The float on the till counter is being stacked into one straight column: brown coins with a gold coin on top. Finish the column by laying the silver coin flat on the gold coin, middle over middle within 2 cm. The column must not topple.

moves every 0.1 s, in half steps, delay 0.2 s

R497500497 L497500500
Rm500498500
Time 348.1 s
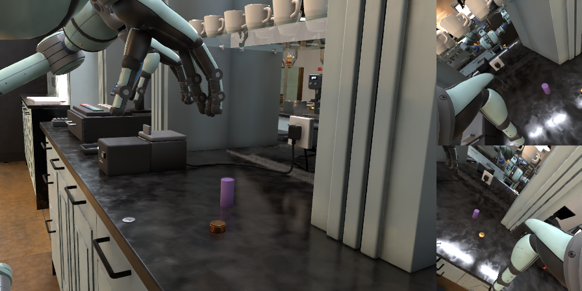C510 R482504369501600499587500549096t515488623i521606624m504606625r487607622e447501287 L470506451500600501413500452096t515512623i521394624m504394625r487393622e393481498

R497498500i498500500m500481499r500489501 L497498497
Ri496500500m500456485r500458494
Ri495500500m502445462r502437467
Rm502459456r503450448
Ri498500500m502483469
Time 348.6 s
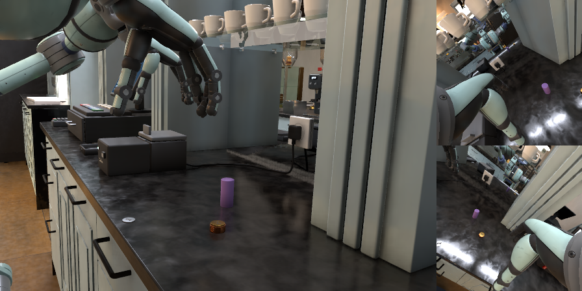C510 R482504369501600499587500549086t515488623i518605624m504572617r487577620e447501287 L470506451500600501413500452096t515512623i521394624m504394625r487393622e393481498

Rr501496479
Rm500499494r500499493
Ri499500500m500500496r500500495
R493502505500498500500t500503501i500496501m500500497
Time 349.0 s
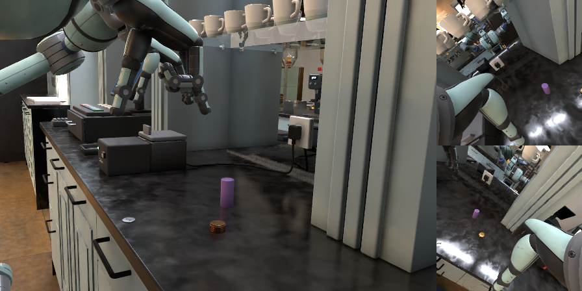C510 R482504369501600499587500549072t515488623i516605624m506544578r490540570e447501287 L470506451500600501413500452096t515512623i521394624m504394625r487393622e393481498

R490510515500494500500t500507501i500493501r500501498
R482520529500490500500t500510501i500491501
R475528540500488500500t500511500i500490500
R470536551500484500500t500509499i500490496
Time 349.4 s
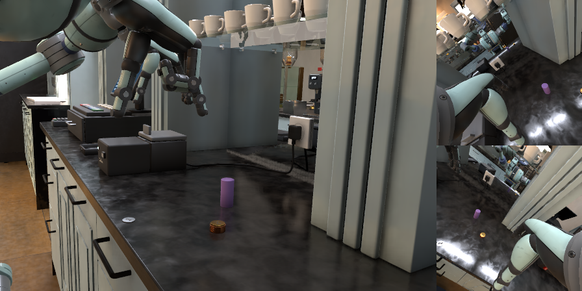C510 R481506371501600499586500551064t515493624i515599625m506544575r490540566e448501288 L470506451500600501413500452096t515512623i521394624m504394625r487393622e393481498

R467544559501480501500t500509494i500490491
R464548564501478501500t500510488i500490487
R464552564503478500500t501511484i501491486
R465554563501478499500t501510488i501491491e528490535
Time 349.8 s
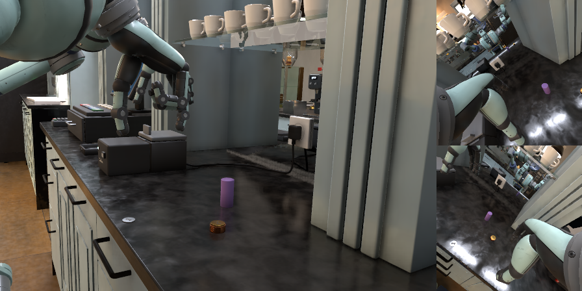C510 R475514382500600499579500561043t515506621i515585619m506544575r490540566e451500292 L470506451500600501413500452096t515512623i521394624m504394625r487393622e393481498

R465556560500480500500t500509493i501491496
R467556559501480501500t499504498i500497500
R468560557501478501500t500504499i500496500
R472562553503478500500t500503500i500498500
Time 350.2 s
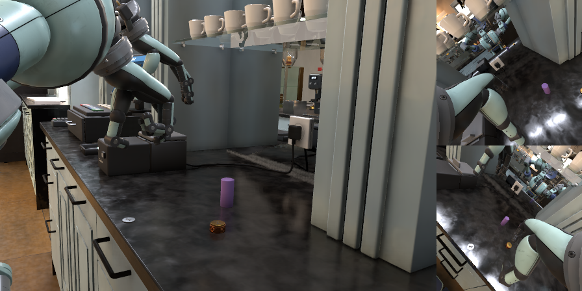C510 R468526396501600499569500573024t516519607i517573608m506544575r490540566e456499297 L470506451500600501413500452096t515512623i521394624m504394625r487393622e393481498

R473566548503478500500t501503500
R474568541500480500500t500499500
R477566535500482500500t501502499i501496499m500500498r500500499e528514538
R485560526501484501500t500501500i500499500m500500499r500500501e520514529
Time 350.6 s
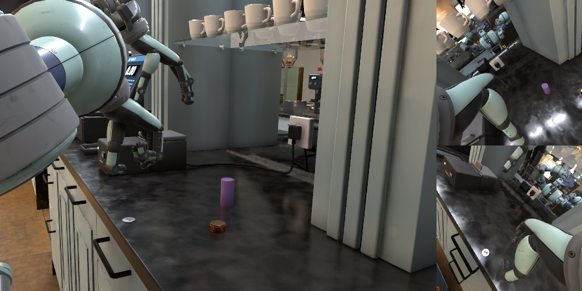C510 R463540407500600500556500583020t516522607i517571608m506544575r490540566e462501304 L470506451500600501413500452096t515512623i521394624m504394625r487393622e393481498

R490552518503486500500i500499500r500500501e517522520
R493540507501490499500i500502500m500500501
R495530503500492500500
R496520502i500501500
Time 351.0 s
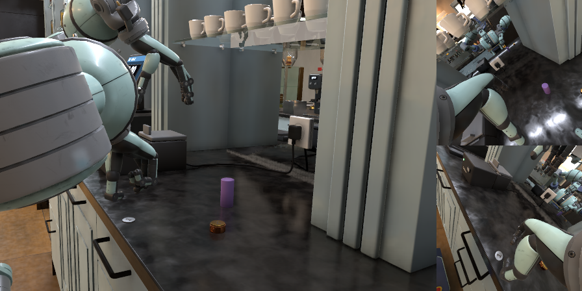C510 R460552412500600500547500588018t517523606i517569608m506544573r490540567e464504307 L470506451500600501413500452096t515512623i521394624m504394625r487393622e393481498

R497512500500496500500
R497506497
Rr500500499
hold
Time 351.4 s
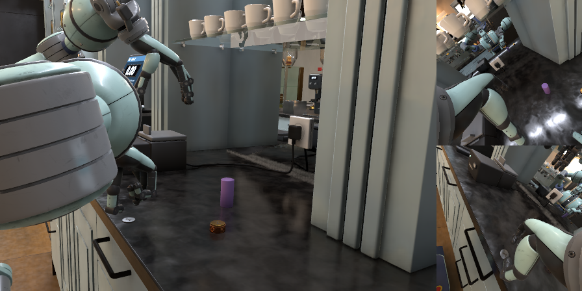C510 R460556412500600500543500590019t516523607i517570607m506544574r490540567e465506307 L470506451500600501413500452096t515512623i521394624m504394625r487393622e393481498

R497498500
hold
hold
hold
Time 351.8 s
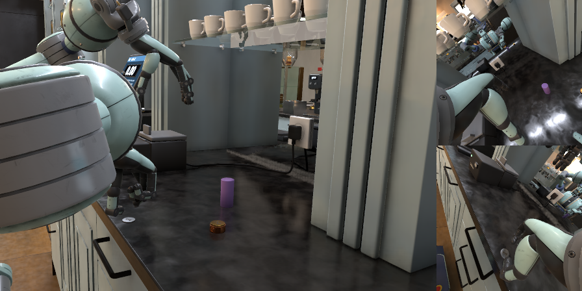C510 R460556412500600500543500590019t516523607i517570607m506544574r490540566e465506308 L470506451500600501413500452096t515512623i521394624m504394625r487393622e393481498

hold
hold
R496496499
hold
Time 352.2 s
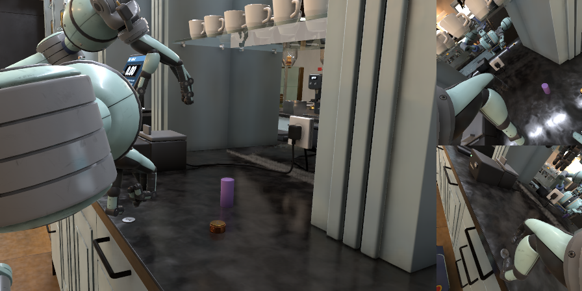C510 R460556412500600500543500590019t516523607i517570607m506544574r490540566e465506308 L470506451500600501413500452096t515512623i521394624m504394625r487393622e393481498

R496498499
hold
hold
hold
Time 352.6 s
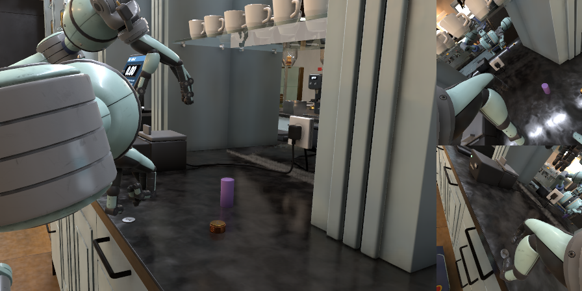C510 R460556412500600500543500590019t516523607i517570607m506544574r490540566e465506308 L470506451500600501413500452096t515512623i521394624m504394625r487393622e393481498

R500502500
R501506501
R501510501
R500510503
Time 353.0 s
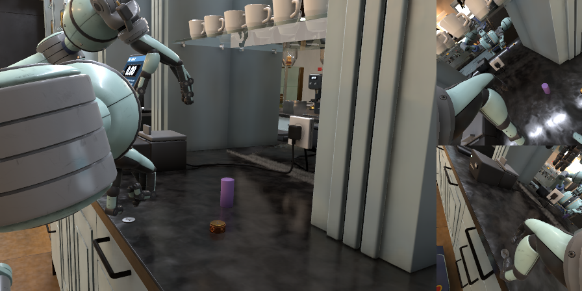C510 R460557412500600500543500590019t516523607i517570607m506544574r490540566e465506308 L470506451500600501413500452096t515512623i521394624m504394625r487393622e393481498

R500510503
R499510501
R499510499
R497510497
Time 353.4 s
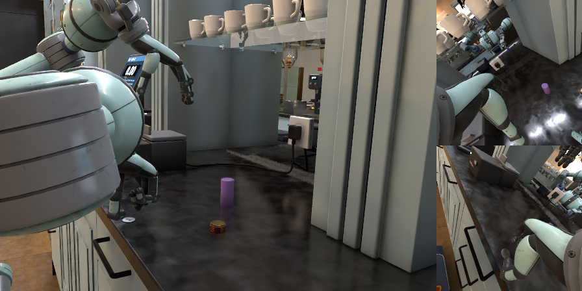C510 R461559413500600500543500590019t516523607i517570607m506544574r490540566e465507308 L470506451500600501413500452096t515512623i521394624m504394625r487393622e393481498

R497510497
R496510499
R497510500
R497510500
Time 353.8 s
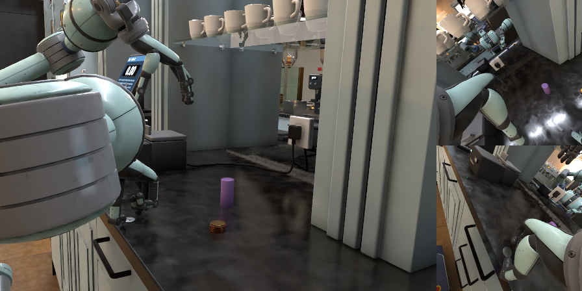C510 R461561413500600500543500590019t516523607i517570607m506544574r490540566e466508308 L470506451500600501413500452096t515512623i521394624m504394625r487393622e393481498

R497498497
L497500500
Rt501500500i500501501
hold
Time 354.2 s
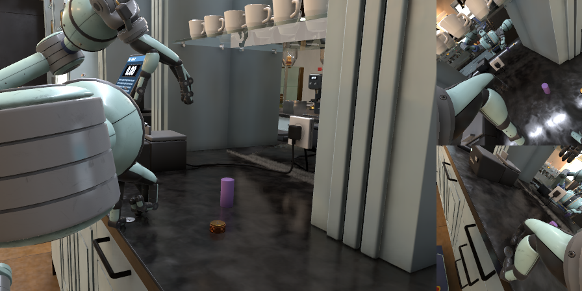C510 R461562413500600500543500590019t516523606i517570607m506544574r490540566e466509308 L470506451500600501413500452096t515512623i521394624m504394625r487393622e393481498

L497498497
hold
R497500500t500503500i500497500
R499500501t500505500i500495500
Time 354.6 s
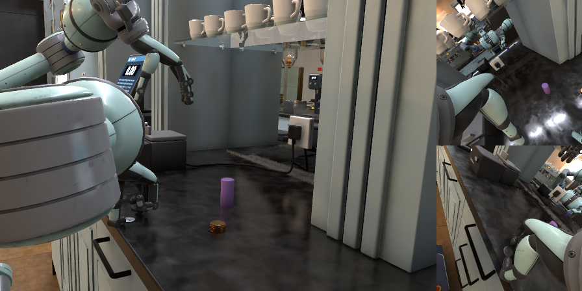C510 R461562413500600500543500590019t517523606i517570607m506544574r490540566e466509308 L470506451500600501413500452096t515512623i521394624m504394625r487393622e393481498

R499502501
Rt500503500i500496500
R497500497i500496501
Rt500502500i500496501
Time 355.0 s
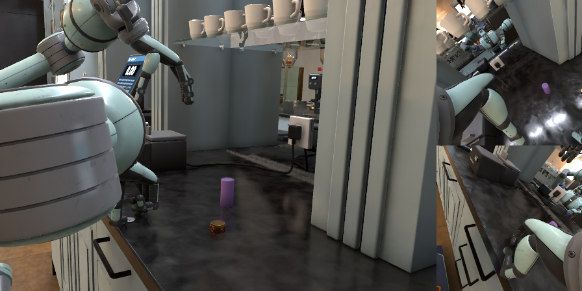C510 R461562413500600500543500590013t517527606i517566607m506544574r490540566e466509308 L470506451500600501413500452096t515512623i521394624m504394625r487393622e393481498

Rt500502500i500496501
Rt500503500i500495500
Rt500499500i500499500
Rt500502499i500498499m500500499r500500499
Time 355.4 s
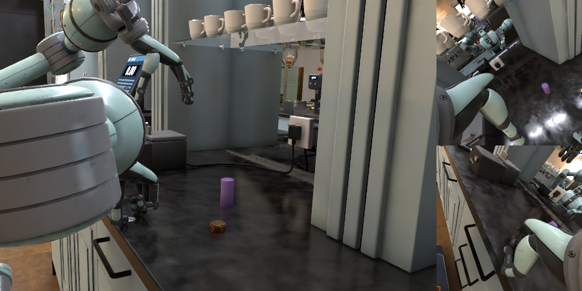C510 R461562413500600500543500590009t517529607i518563608m506544574r490540566e466509308 L470506451500600501413500452096t515512623i521394624m504394625r487393622e393481498

Rt501503498i501497498m500500497r500500497
Rt501504498i501496498
Ri501496499m500500497r500500497
Rm500500497r500500497
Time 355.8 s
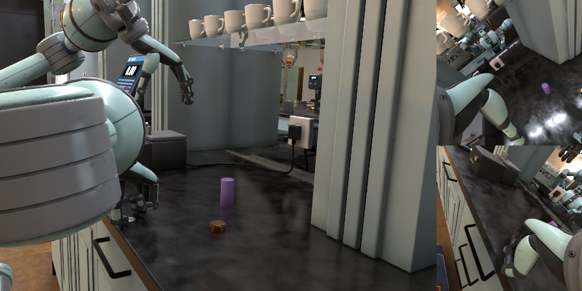C510 R461562413500600500543500590009t517530606i518563607m506544572r490540564e466509308 L470506451500600501413500452096t515512623i521394624m504394625r487393622e393481498

Rm500500497
Rm500500497r500500497
hold
Rm500500497r500501498
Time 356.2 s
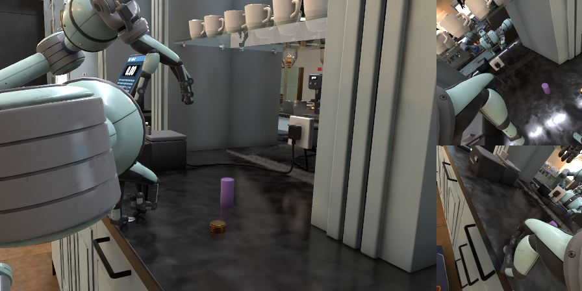C510 R461562413500600500543500590008t518530606i518563608m506544568r490540560e466509308 L470506451500600501413500452096t515512623i521394624m504394625r487393622e393481498

hold
hold
R497494500m500501499r500501499
R497488500
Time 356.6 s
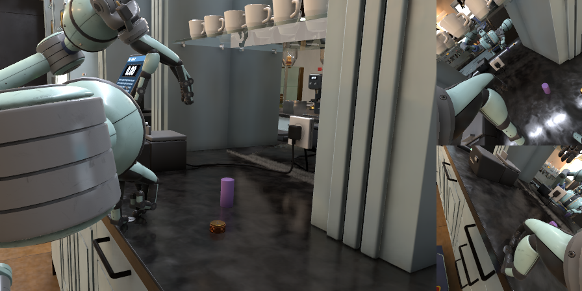C510 R461562413500600500543500590008t518530606i518563608m506544565r490541558e466509308 L470506451500600501413500452096t515512623i521394624m504394625r487393622e393481498

R497480500
R499474499t499501499i500496498
R505466497m500499502r500500501
R518458495r500499502
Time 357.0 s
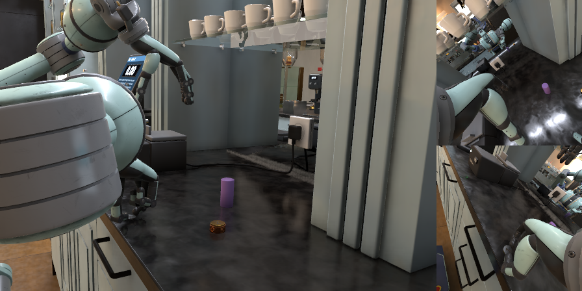C510 R461559413500600500543500590009t518530606i518563608m506545565r490542557e465507308 L470506451500600501413500452096t515512623i521394624m504394625r487393622e393481498

R543458490m500499502
R567460485m500500502r500500502
R589470478
R601480477
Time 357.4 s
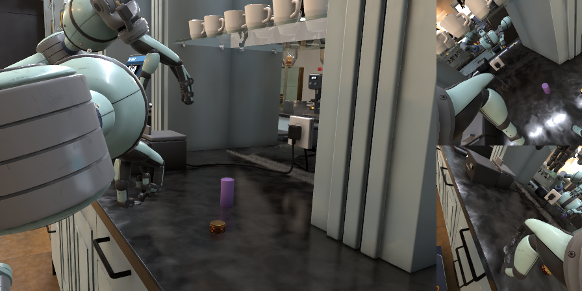C510 R467551412500600500543500590008t517530606i518563608m506544567r490541559e463506305 L470506451500600501413500452096t515512623i521394624m504394625r487393622e393481498

R601492477e504508504
R592500481e508504509
R575506482t500502499i501495498m500500499r500500499
R559512485m500500498
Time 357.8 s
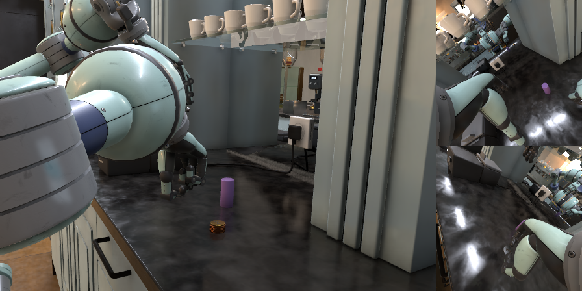C510 R488548408500600500543500590008t517530606i518563608m506544568r490542560e462508303 L470506451500600501413500452096t515512623i521394624m504394625r487393622e393481498

R542516489t500503499r500500498
R528516493m500501498
R514512496t500502499i501496498
R504510498t500501499m500500501r500500501
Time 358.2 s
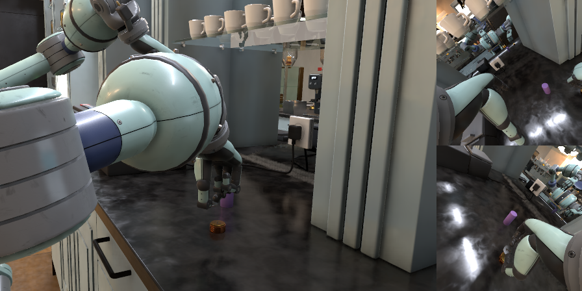C510 R500551405500600500543500590008t517530607i518563608m506544566r490542559e463510303 L470506451500600501413500452096t515512623i521394624m504394625r487393622e393481498

R499504499
Ri500497499m500499502
Rr500500501
hold
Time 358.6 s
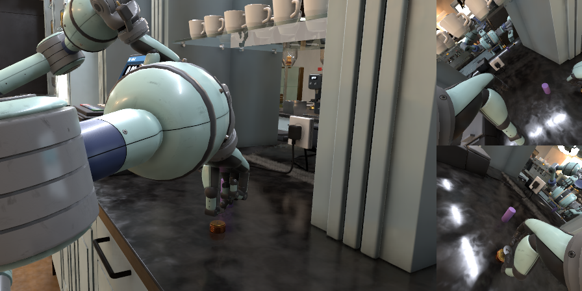C510 R502553405500600500543500590008t517530607i518563608m506544567r490542559e463510303 L470506451500600501413500452096t515512623i521394624m504394625r487393622e393481498

hold
R497502497
R497506497
R497510497
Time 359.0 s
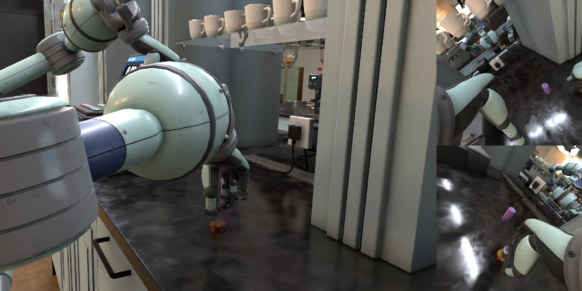C510 R501553405500600500543500590008t517530607i518563608m506544567r490542560e463510303 L470506451500600501413500452096t515512623i521394624m504394625r487393622e393481498

R499510499
R499510499
R499510499
R497510497
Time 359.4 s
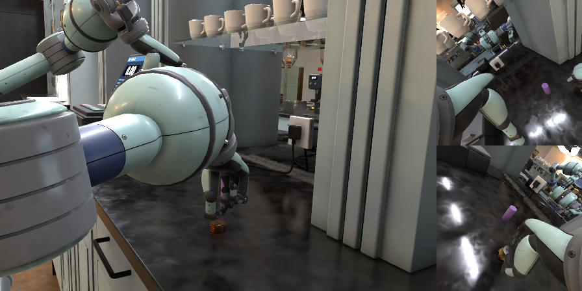C510 R502555405500600500543500590008t517530607i518563608m506544567r490542560e463511303 L470506451500600501413500452096t515512623i521394624m504394625r487393622e393481498

R497508497
R499508499
R497506500
R497506500
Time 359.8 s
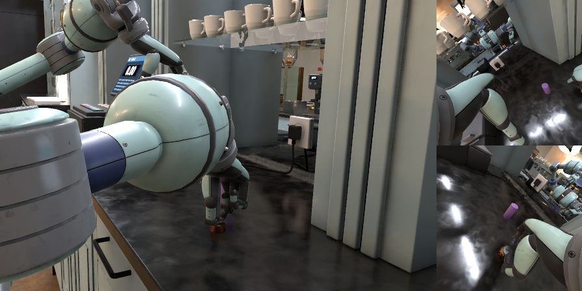C510 R502557404500600500543500590008t517530607i518563608m506544567r490542560e463512303 L470506451500600501413500452096t515512623i521394624m504394625r487393622e393481498

R496504499
R497498497
hold
hold
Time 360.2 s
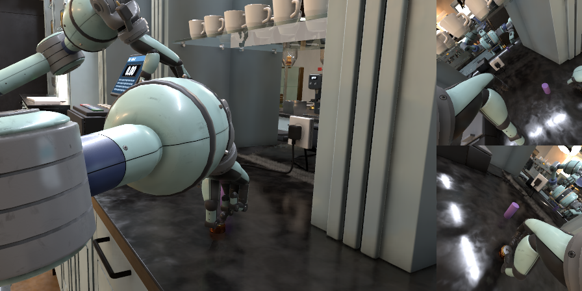C510 R502558405500600500543500590008t517530607i518563608m506544567r490542560e463512303 L470506451500600501413500452096t515512623i521394624m504394625r487393622e393481498

hold
hold
hold
hold
